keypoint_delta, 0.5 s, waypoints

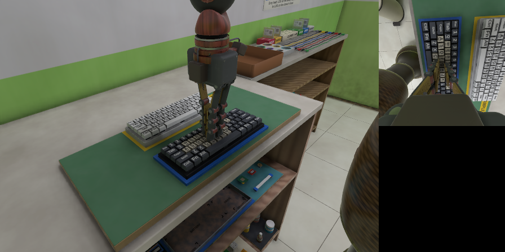R 39 294 439, 0 100 0, -67 0 74, 14. Camera 364, -2 54 84, 100 3 0

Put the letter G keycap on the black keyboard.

R500501500503499497497499504
